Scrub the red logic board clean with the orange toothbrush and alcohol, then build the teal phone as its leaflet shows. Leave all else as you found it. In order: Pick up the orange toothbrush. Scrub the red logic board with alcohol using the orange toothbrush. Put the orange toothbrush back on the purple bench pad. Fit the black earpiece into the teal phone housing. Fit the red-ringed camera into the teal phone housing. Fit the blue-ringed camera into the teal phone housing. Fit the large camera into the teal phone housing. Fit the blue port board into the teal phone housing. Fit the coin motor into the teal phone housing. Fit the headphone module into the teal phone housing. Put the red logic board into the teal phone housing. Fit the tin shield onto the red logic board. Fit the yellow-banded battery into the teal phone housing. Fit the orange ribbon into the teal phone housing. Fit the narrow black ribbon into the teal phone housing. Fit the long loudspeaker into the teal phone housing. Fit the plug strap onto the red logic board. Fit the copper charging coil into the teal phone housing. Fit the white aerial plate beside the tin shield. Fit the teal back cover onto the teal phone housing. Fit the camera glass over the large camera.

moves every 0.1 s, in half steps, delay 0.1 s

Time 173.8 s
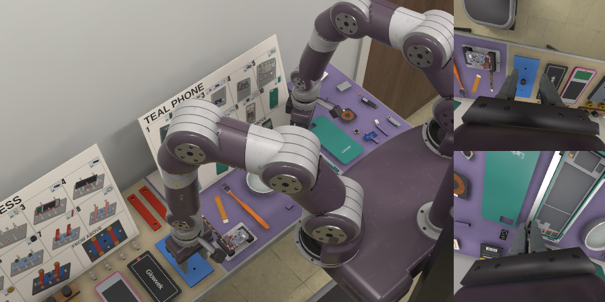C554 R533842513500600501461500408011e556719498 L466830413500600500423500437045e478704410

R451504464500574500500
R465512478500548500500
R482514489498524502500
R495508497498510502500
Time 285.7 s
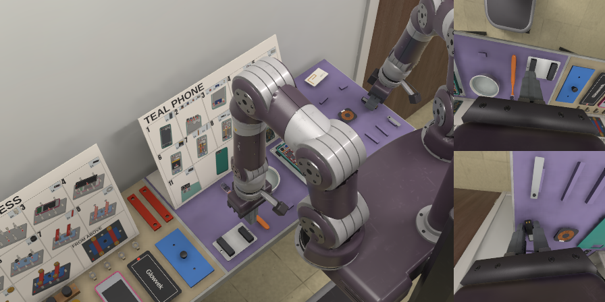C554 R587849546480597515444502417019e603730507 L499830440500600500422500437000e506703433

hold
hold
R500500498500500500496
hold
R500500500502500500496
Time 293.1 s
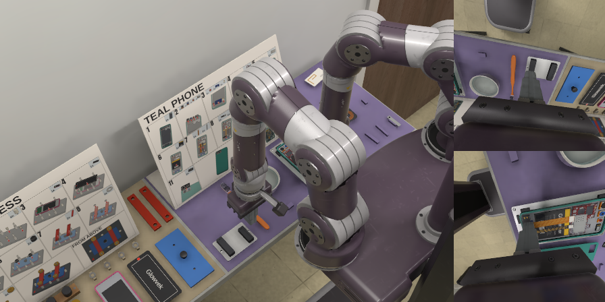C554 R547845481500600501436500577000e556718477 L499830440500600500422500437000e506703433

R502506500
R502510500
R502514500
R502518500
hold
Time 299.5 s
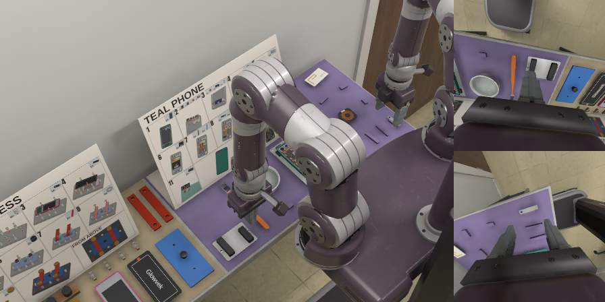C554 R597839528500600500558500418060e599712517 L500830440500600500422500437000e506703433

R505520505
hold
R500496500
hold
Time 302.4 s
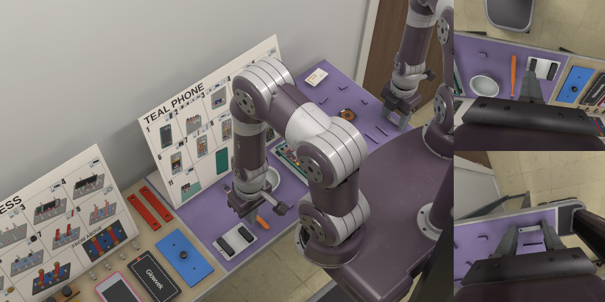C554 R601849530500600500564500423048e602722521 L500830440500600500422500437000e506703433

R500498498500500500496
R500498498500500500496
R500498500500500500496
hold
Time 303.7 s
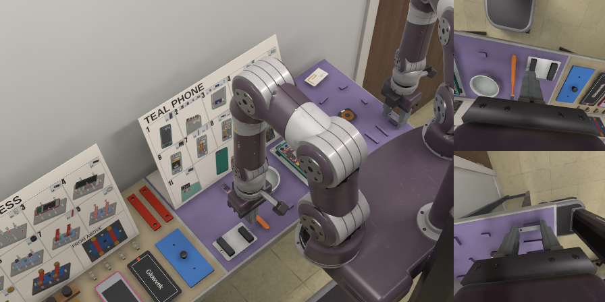C554 R600845530500600501563500423044e602719520 L500830440500600500422500437000e506703433

R415486459500558500500e426488465
R404494453500566498500e419496456
R402496455500566498500e426500441
R401494459498566500500e430500440
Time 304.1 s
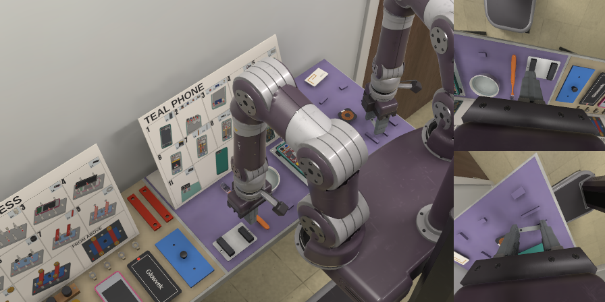C554 R582842521501600501526501403044e587715515 L499830440500600500422500437000e506703432

R401494457498566500500e434502441
R399496458500566500500e439504434
R399496460500566498500
R399494460500568498500
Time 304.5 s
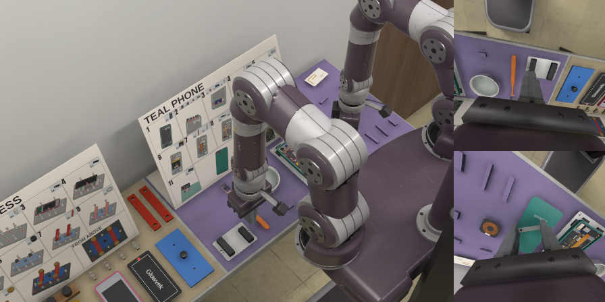C554 R561842511499600501477501403044e570715504 L499830440500600500422500437000e506703432

R395496459500570498500e435502445
R397496458500566500500e464510429
R410496464500558498500
R437506477502542498500
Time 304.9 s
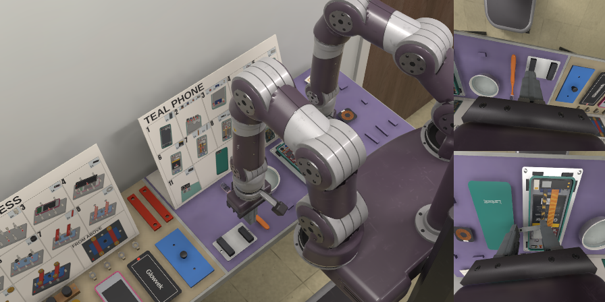C554 R540842501500600499434500425044e552715496 L499830440500600500422500437000e506703432

R463514487500524500500
R486510492
R498502498500502502500
hold
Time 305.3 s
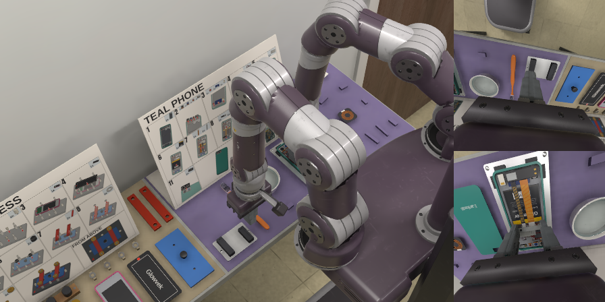C554 R533844499501600500423500436044e547718491 L499830440500600500422500437000e506703433

hold
hold
hold
hold
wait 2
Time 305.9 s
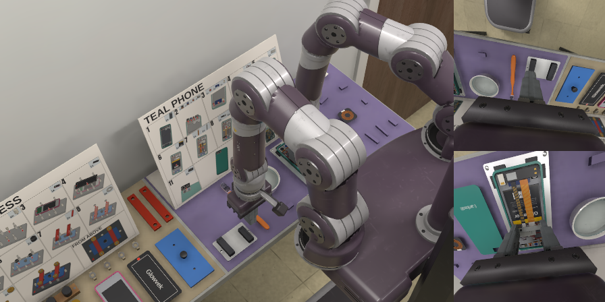C554 R533844499501600500423500436044e547718491 L499830440500600500422500437000e506703433

R502498500
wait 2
R504500499
R506502499
R506504499500500502500
R506504499
hold
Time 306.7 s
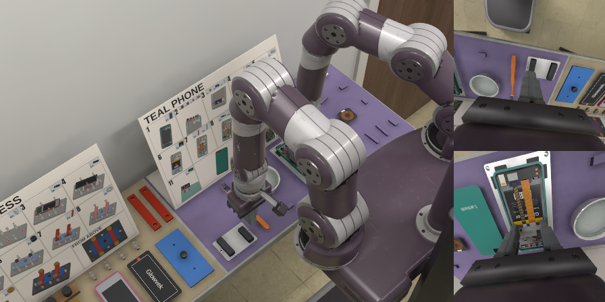C554 R534844499500600500423500436044e548719491 L499830440500600500422500437000e506703433

hold
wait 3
R502498498500500500510
R502498498500500500505
hold
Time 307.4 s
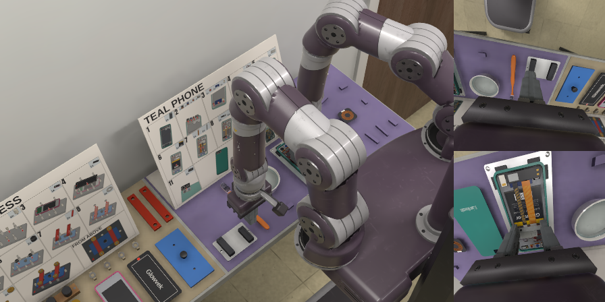C554 R534845499500600500423500436049e548719491 L499830440500600500422500437000e506703433

hold
hold
R502494500
R502492500
hold
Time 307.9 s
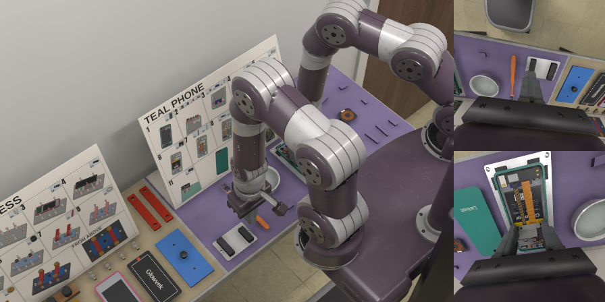C554 R534844499500600500423500436049e548719491 L499830440500600500422500437000e506703433

hold
R502500500500500500470
hold
hold
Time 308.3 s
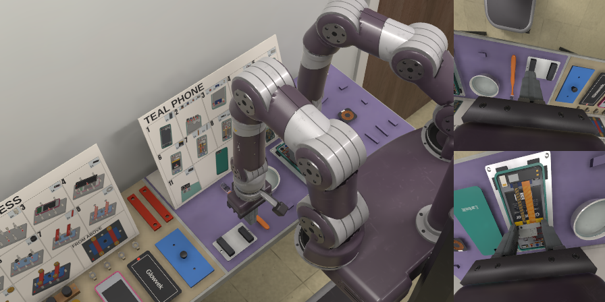C554 R534844499500600500423500436037e548718491 L499830440500600500422500437000e506703433

hold
R502498498500500500481
R502500498
R502502500
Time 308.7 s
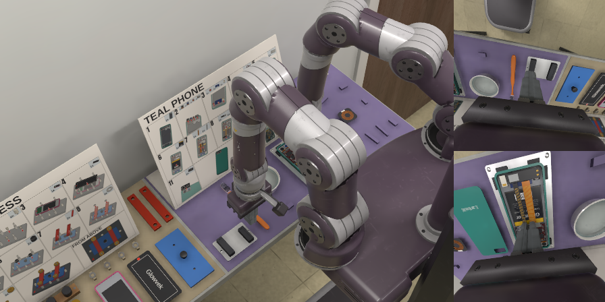C554 R534844499500600500423500436000e548718491 L499830440500600500422500437000e506703433

R502504500
R502506500
hold
hold
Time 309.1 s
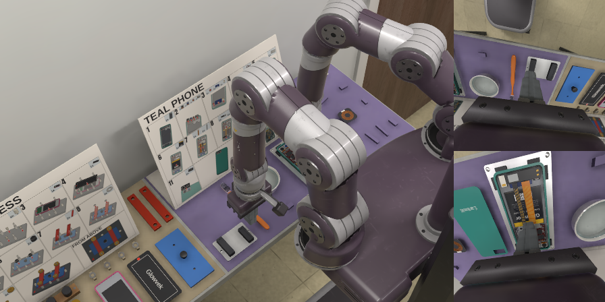C554 R534845499500600500423500436000e547719491 L499830440500600500422500437000e506703433

hold
R502506500
R502510500
R502514500
R502516500
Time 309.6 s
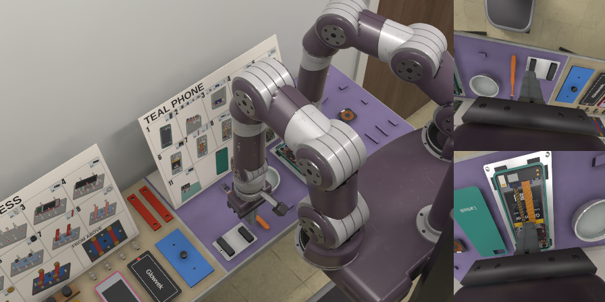C554 R534845499500600500423500436000e547719491 L499830440500600500422500437000e506703433

hold
hold
hold
R504496501
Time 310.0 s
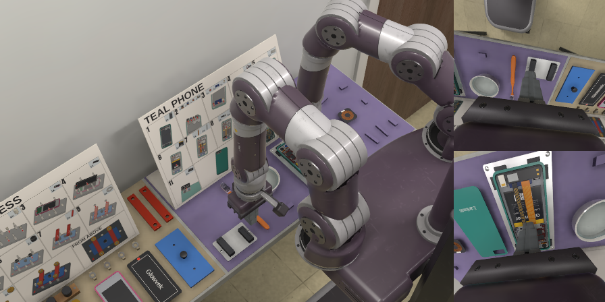C554 R534845499500600500423500436000e547720492 L500830440500600500422500437000e506703433

R512478508500502500515
R533472535500504500500
R558480560500506500516
R571490574500506500500
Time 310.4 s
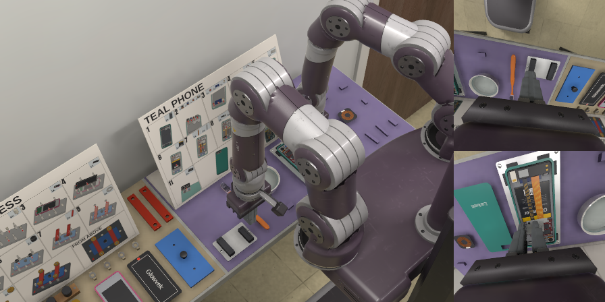C554 R538842504500600500422500438028e550716494 L499830440500600500422500437000e506703433

R573496578500506500514
R573498578500508500500
R571498576500508500514
R571498576502508500500
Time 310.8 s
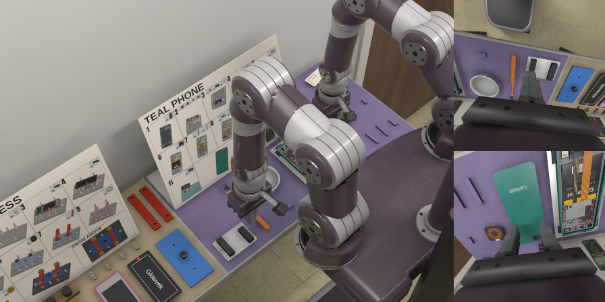C554 R554841521500600499419499442055e562715508 L499830440500600500422500437000e506703433

R568500573502506498504
R551508554502504498500
R532516531
R515512514502502500500
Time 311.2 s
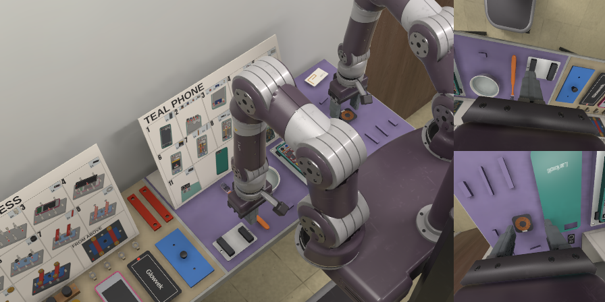C554 R566843534500600499416500445060e574717518 L500830440500600500422500437000e506703433

hold
hold
hold
hold
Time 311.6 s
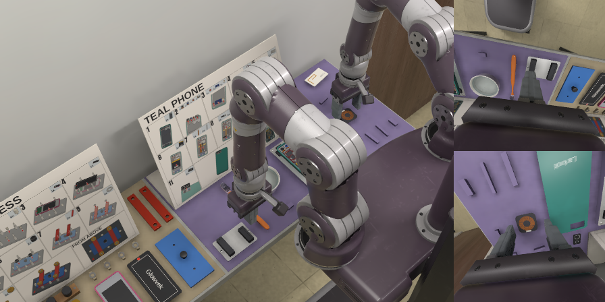C554 R567844535500600500416500446060e575718520 L499830440500600500422500437000e506703433

R500498500
R502498500500500500492
R506504499500496500500
R510508500500494500500
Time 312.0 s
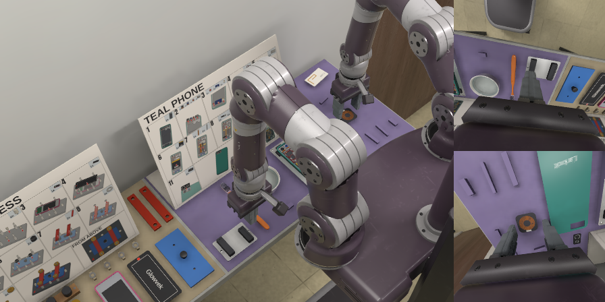C554 R567844535500600500416500445052e575718520 L499830440500600500422500437000e506703433

R508512501
R504516499
R502516498
R500512498
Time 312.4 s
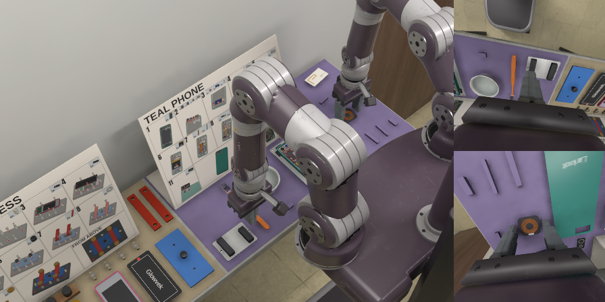C554 R569847536500600500418500443052e576721521 L500830440500600500422500437000e506703433

hold
hold
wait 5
R500500498
hold
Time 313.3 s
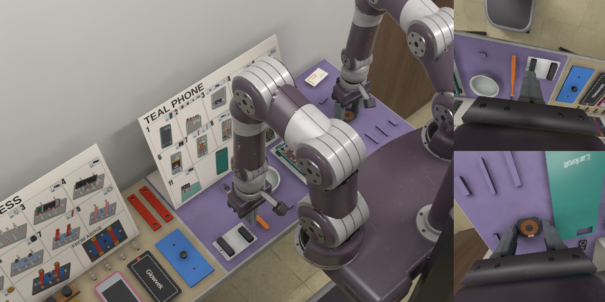C554 R568848536500600500418500443052e576722522 L499830440500600500422500437000e506703433

hold
hold
R502498498500500500496
hold
R502498498500500500496
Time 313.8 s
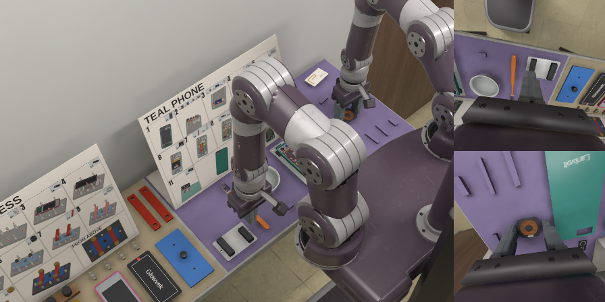C554 R568849535500600500418500443048e575723522 L499830440500600500422500437000e506703433

hold
R500500498500500500496
hold
R500500500500500500496
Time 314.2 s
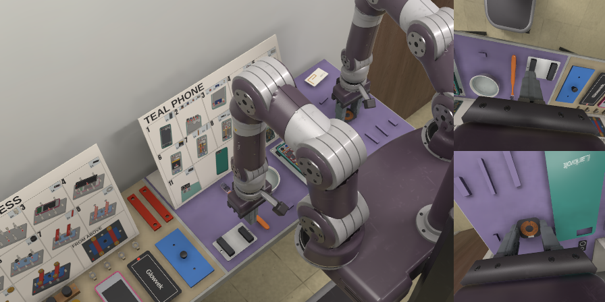C554 R568849535500600500417500444044e575723522 L499830440500600500422500437000e506703433

hold
R500490500
R502474500
R490466481500498500500
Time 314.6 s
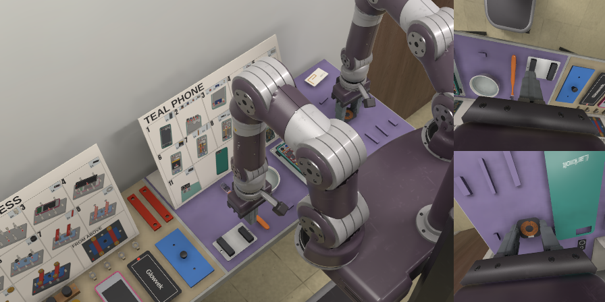C554 R568847536500600500418500443043e575722522 L499830440500600500422500437000e506703433

R471470453500496500500
R457480433500496500500
R449490424500496500500
R449496420500496500500
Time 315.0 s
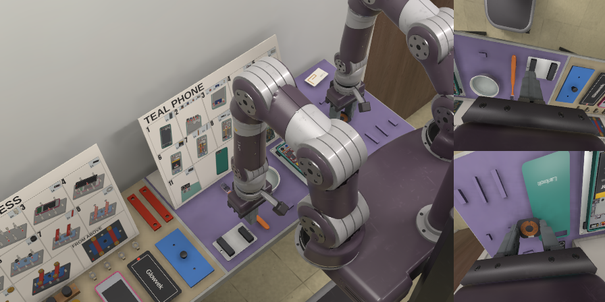C554 R561842525501600500419501442043e571716515 L499830440500600500422500437000e506703432

R448498418500496500500
R448498418500494500500
R448498418500494500500
R450498420500496500500
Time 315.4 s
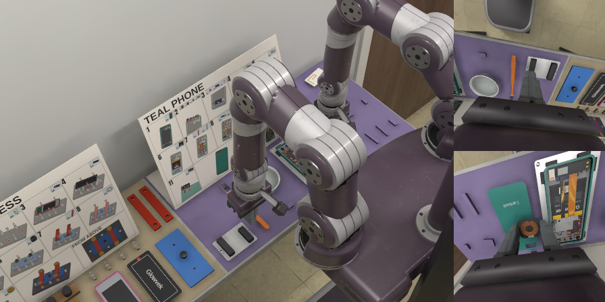C554 R549841508500600500421500439043e559715502 L499830440500600500422500437000e506703432

R451500422500496500500
R460504436500496500500
R474512460
R488514480
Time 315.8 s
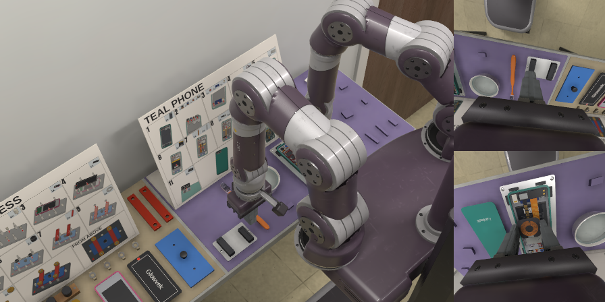C554 R540842493500600500423500436043e550715489 L499830440500600500422500437000e506703432

hold
hold
hold
hold
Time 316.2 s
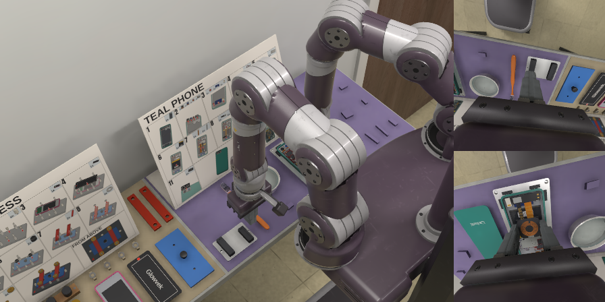C554 R539844492500600500423500436043e548717487 L499830440500600500422500437000e506703433

hold
R506502497
R509504494500500502500
R509504494
R507504497502500502500
